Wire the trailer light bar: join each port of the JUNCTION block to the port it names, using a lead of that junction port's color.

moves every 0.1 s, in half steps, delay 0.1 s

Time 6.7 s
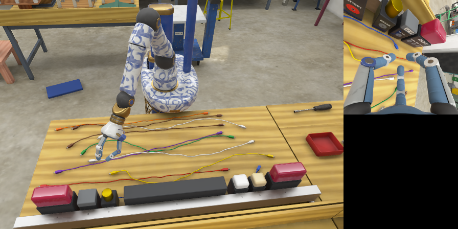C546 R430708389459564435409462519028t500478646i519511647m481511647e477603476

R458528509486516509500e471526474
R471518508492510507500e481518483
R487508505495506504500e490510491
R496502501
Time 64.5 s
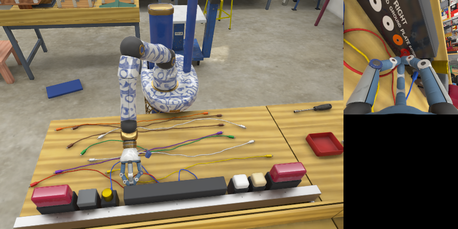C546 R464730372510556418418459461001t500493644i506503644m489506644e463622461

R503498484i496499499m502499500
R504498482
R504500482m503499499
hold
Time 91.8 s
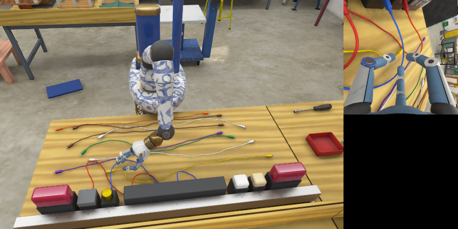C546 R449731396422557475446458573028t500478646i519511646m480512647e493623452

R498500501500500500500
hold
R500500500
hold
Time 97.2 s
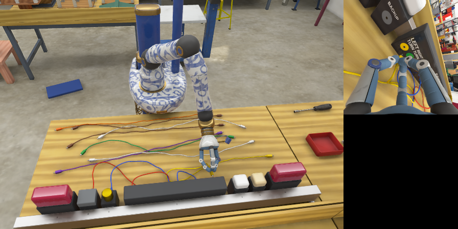C546 R550728388509549413417456466001t500488646i503500642m495510645e519622466

hold
Ri493497496m511489492
Rt500500501i507505505m496497502
Rt500502499i502503502m500495499
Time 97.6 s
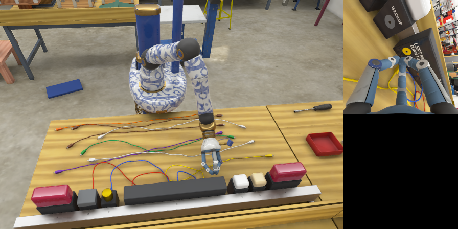C546 R551729387511549414417456465000t500490646i503500642m495508645e520624464

Rt500508496i496499498m507491494
Rt500501500i504503503m499499500
hold
R499500504t500495501i507505503m494503502
R497494527t500490500i510506501m491506501
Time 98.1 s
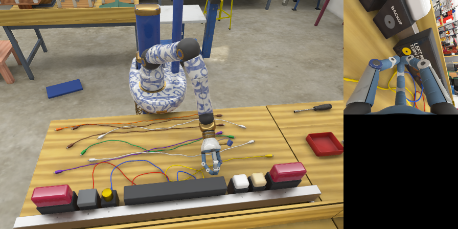C546 R551729387511549414417456465002t500490646i508504646m492504646e519624464

R493490551t500489500i510506500m490506500
R491492569t500492500
R491496576i504503500
R490498567
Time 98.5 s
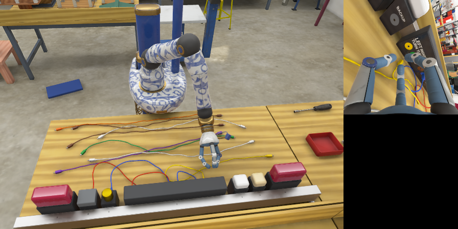C546 R550728397511549414417457465024t500479646i517510646m483510646e520620468

R493500551
R497500527
hold
R500500500
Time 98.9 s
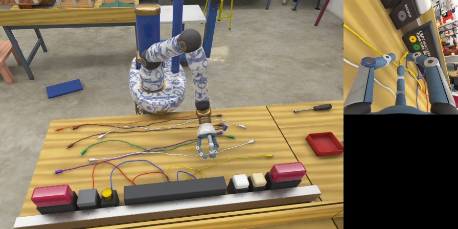C546 R549727408511549413417456465027t500478646i519511646m481511646e521618471

hold
hold
R488486491
R478476480
R471494466504502501500
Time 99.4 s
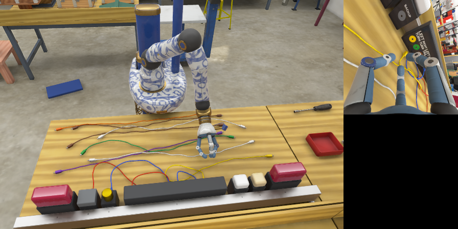C546 R548726407511549413417456465027t500478646i519511646m481511646e520617471

R470520453509506501500
R475528454513510502500
R483524466513510502500
R489514483508506499500
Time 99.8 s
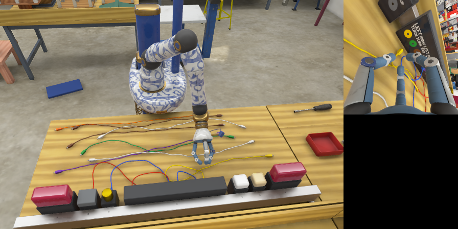C546 R542729398507554416416458466027t500478646i519511646m481511646e516617468

hold
hold
hold
hold
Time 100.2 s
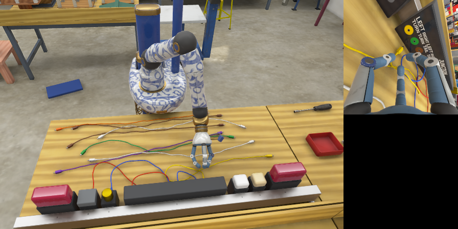C546 R541731396505557418415459467027t500478646i519511646m481511646e516618467

R504512471501502502500
R509524443501506502500t500502500i498499500m501499500
R508530446t500508500i493496500m506496500
R503528463500502500500t500511500i490494500m509494500
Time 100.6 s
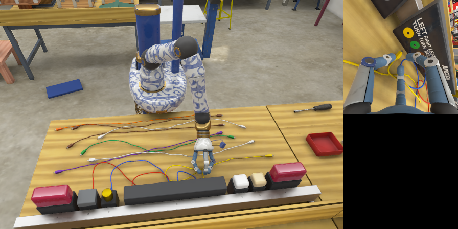C546 R542734388502558418414459469026t500479646i518511647m482511646e517622464

R500520481t500502499i497498499m502499499
R499512492t500505498i493496497m507496497
R501508496t500506497i492495495m508495496
R499508498t500506498i493496497m507495497
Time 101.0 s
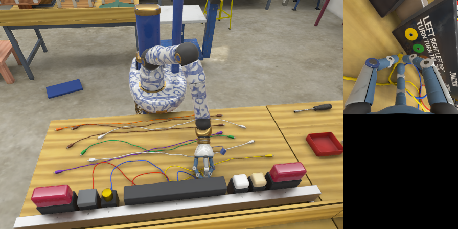C546 R542738385501558418414459469010t500486645i510506645m489507645e518627461

R500508500t500502500i499499500m502497500
Rt500502500i500500501m501496499
Rm502495499
R498504501t500503499i498499499
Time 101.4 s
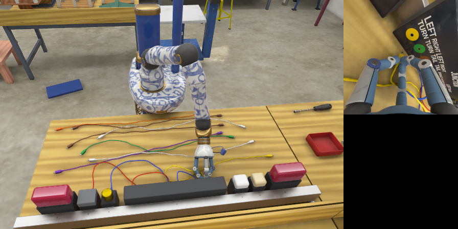C546 R542739385502557418414459469004t500489645i507504644m492509645e518628460

R498494501t500504498i497499498m504493497
R498478505i497498498
R499460528
R500452547t500503499i499500500m503495498
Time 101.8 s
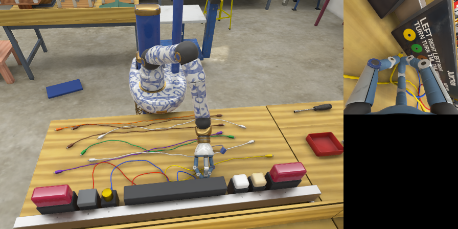C546 R542736386501558418414459469002t500489645i506503643m492508645e518626461

R498468537m502496498
Rm503495498
Ri499500500m502496499
hold
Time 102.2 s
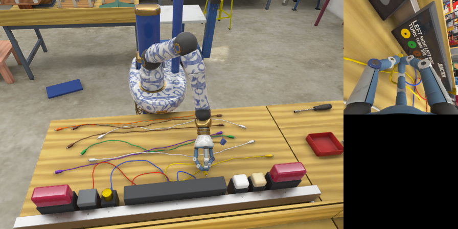C546 R542730392502558418414459469002t500489645i506503644m492507645e517619466

R498500505i498499499m503495497
R486506520t500501500i501501501m501497499
R476512539i501501500
R470524545499502498500t500502499
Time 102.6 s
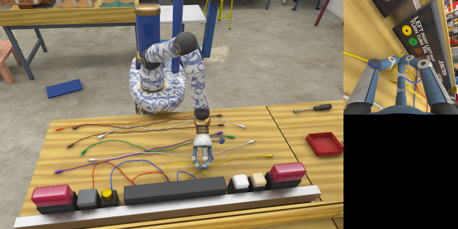C546 R540731395502558418414459469003t500489646i506503644m492507645e516619466

R473534542t500503499i499500500m502497499
R482536526
R491530512
R497518503t500499500i502502501m499499500
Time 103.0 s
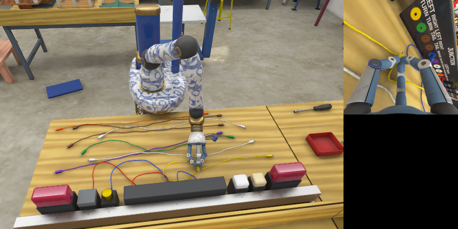C546 R535738402502557418414459470002t500490646i507503644m493506645e517622465

R499512503t500492501i508505501m492501501
R498510501t500487502i512507502m488503502
Rt500486502m488503501
Rt500488502i507504501m490503501
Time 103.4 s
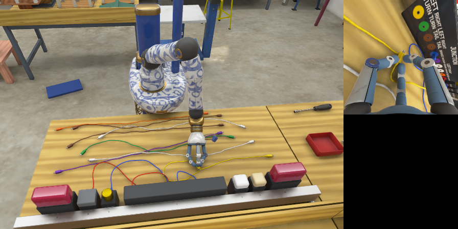C546 R535739403502557418414459470017t500483646i515509646m486509646e518623464

hold
Rt500492502m494502501
Rm494501502
R502502499t500492503
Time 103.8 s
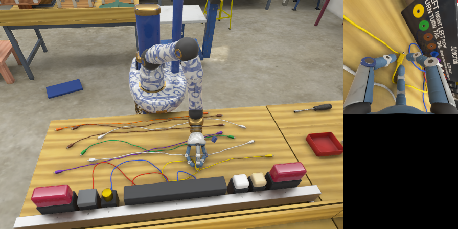C546 R535739403501557418414459470026t500480645i519511647m482511645e518623464

R502500499t500494502i499499499m496500501
Rt500501500i494497498m502497499
R500500500t500506498i490494496m508495496
Rt500507498i490494496m510494496
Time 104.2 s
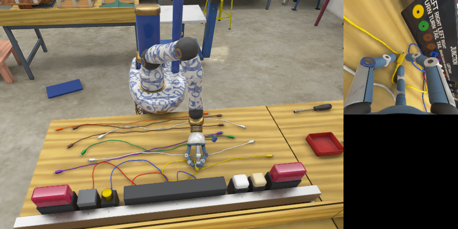C546 R535739403501557418414459470025t500479646i517510645m482511646e518623464

Rt500498502i504502502m497501502
Rt500495502m493503503
Rt500494502m492504503
Rt500497501m497502501
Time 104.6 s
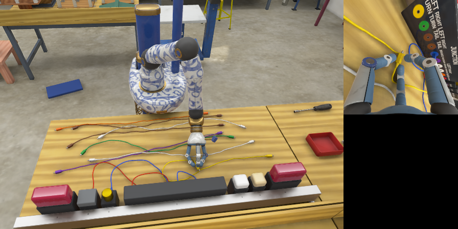C546 R535739403501557418414459470024t500480646i517510646m482510646e518623464

Ri502501500
hold
R500496500t500498501
R498480507m499500501
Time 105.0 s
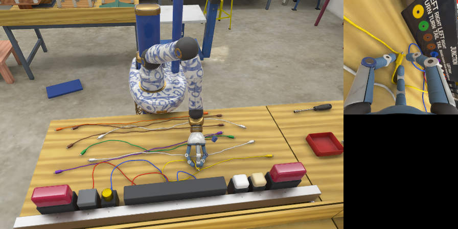C546 R535739403501557418414459470027t500479646i519511646m481511646e518623464

R498462518t500499500
R500458534
R500466547t500501499
R497484546m501500499
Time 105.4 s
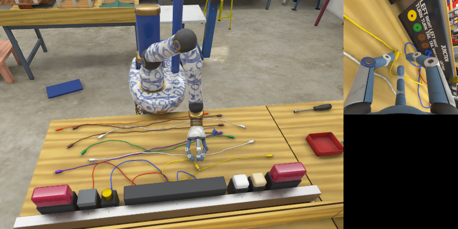C546 R535731408502557418414459470029t500477647i519511646m480511647e516617468

R498500537
R501504521
hold
R498500501
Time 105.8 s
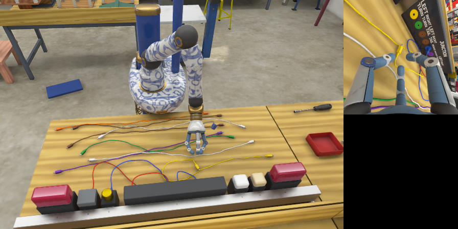C546 R534730415502557418414459470028t500478646i519511646m481511646e517614472

hold
hold
R498506477501484502500
R497514456501468502500
R494518449500462500500
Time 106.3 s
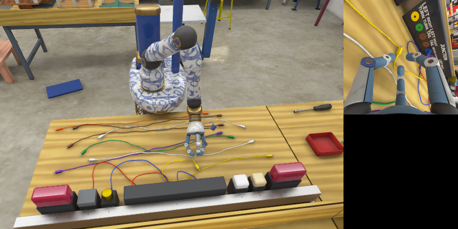C546 R535731411508557418417459463028t500478646i519511646m481511646e516615470

R495520451500464500500t500502500i498499500m502499500
R496524461500472500500t500507500i493496500m506496500
R497528474500480500500t500511500i490494500m510494500
R499522485t500502500i497498499m502498499
